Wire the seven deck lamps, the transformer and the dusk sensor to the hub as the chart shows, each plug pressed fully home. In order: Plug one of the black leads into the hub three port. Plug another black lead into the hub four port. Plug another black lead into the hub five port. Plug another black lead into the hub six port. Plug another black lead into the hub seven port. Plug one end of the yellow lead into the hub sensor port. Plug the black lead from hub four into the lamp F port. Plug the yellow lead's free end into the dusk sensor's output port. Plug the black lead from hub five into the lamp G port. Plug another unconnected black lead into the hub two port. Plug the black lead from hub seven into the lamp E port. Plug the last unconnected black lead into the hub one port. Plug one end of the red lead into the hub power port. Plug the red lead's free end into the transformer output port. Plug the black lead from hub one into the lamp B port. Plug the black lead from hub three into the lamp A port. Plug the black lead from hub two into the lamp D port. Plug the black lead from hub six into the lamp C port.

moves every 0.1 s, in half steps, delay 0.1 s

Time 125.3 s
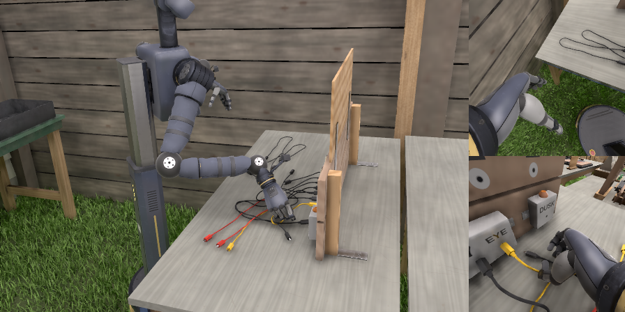C522 R544700589550587504506501400014t517527606i517567608m507543575r490540566l478539560e438652603 L477660809490590458418469452096t515512623i521394624m504394625r487393622l472396602e384587827

R503502499
R516504496
R530506492
R535518495
R534528502
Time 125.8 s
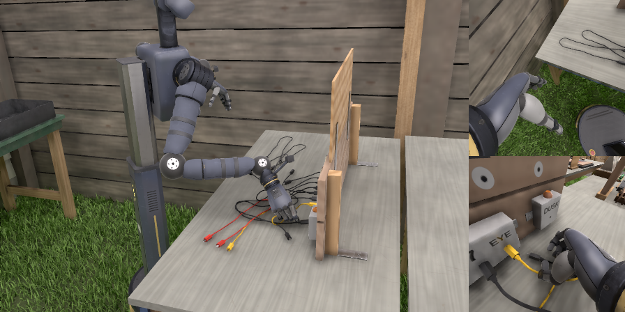C522 R548702588550587504506501400014t517527606i517567608m507543575r490540566l478539560e441653603 L477660809490590458418469452096t515512623i521394624m504394625r487393622l472396602e384587827

R524532503501500498500
R513530501e514506504
R503526499
R500520500
hold
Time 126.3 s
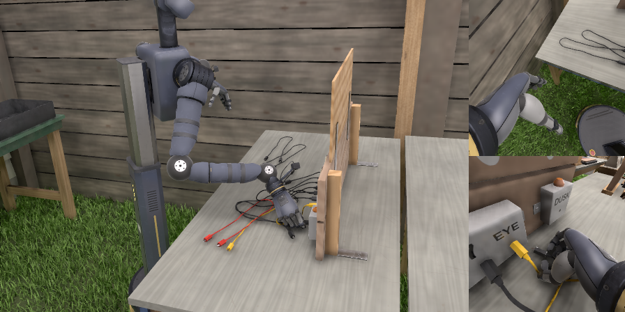C522 R553709589551586505506502400014t518527606i517567608m507543575r490540566l478539560e447655605 L477660809490590458418469452096t515512623i521394624m504394625r487393622l472396602e384587827

R499510502t498500500
hold
hold
hold
Rt497500500i500500501
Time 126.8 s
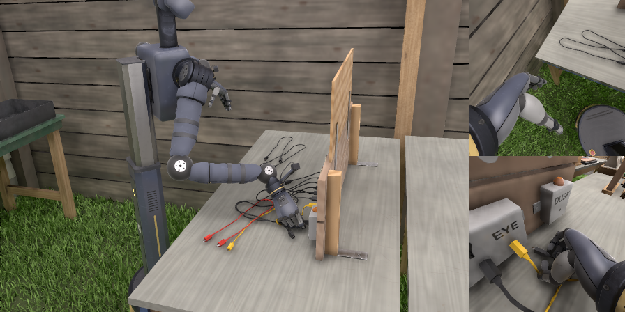C522 R553709589551586504506502400014t519527606i517567607m507543575r490540566l478539560e447656605 L477660809490590458418469452096t515512623i521394624m504394625r487393622l472396602e384587827

hold
Rt498505500i500496501
Rt499505500
Ri500496501
Ri500495500
Rt499502500
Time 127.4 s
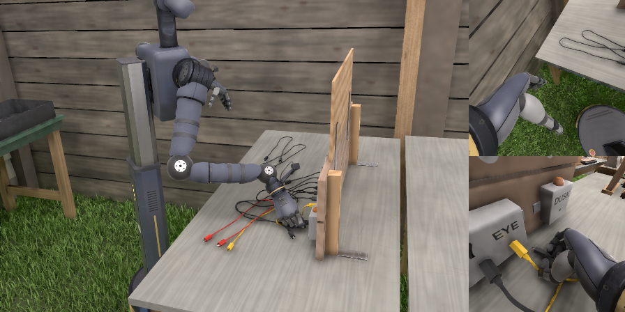C522 R553709589551586504506501400008t518530606i518564607m507543575r490540566l478539560e447656605 L477660809490590458418469452096t515512623i521394624m504394625r487393622l472396602e384587827

Rt499499500i500495500
Rt499497500i501496501
Ri501496501
Ri501496501
Ri500496501
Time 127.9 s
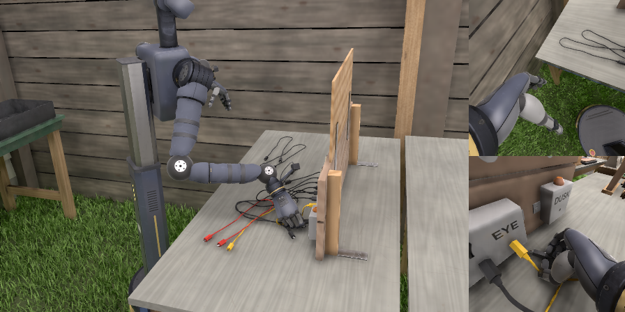C522 R553709589551586504506502400007t519529606i519558607m507543575r490540566l478539560e447656605 L477660809490590458418469452096t515512623i521394624m504394625r487393622l472396602e384587827

Ri500496500
Ri500496500
Rt499505499i500497499m500500499
Ri500498499m500500498r500500498l500500499
Rt499505499i500498499l500500498
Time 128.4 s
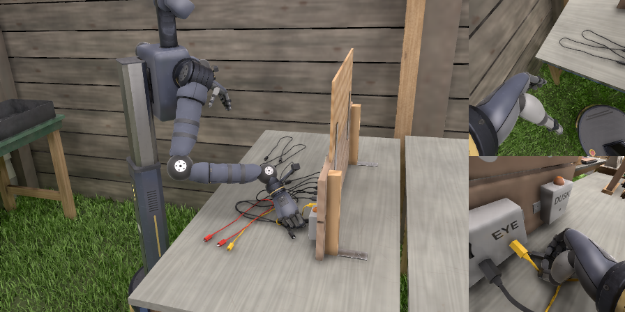C522 R553709589551586505506502400003t519530606i519553607m507543574r490540566l478539560e447656605 L477660809490590458418469452096t515512623i521394624m504394625r487393622l472396602e384587827

Rt499504499i500496499m500500497r500500497
Rt500504499i501496499l501500498
Rt499505498i501495498m500500498r500501498
Rt499506498i501494498m500501498l501501498
Rt499506497i501493497r500501498
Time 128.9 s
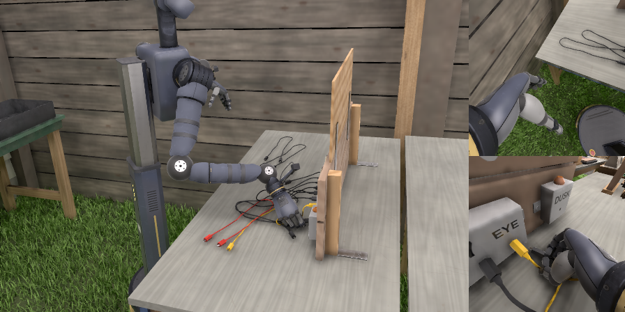C522 R553709589551586505506502400000t519534606i520552606m507543571r490541563l479539557e447656605 L477660809490590458418469452096t515512623i521394624m504394625r487393622l472396602e384587827

R498504499t499507497
R501498498t499508496i501492496m500500499l500500499
R501490498
R501478498502500501500t500510495i501490495m500500499r500500499
R497460498513502505500t501510495m500500498l500500499
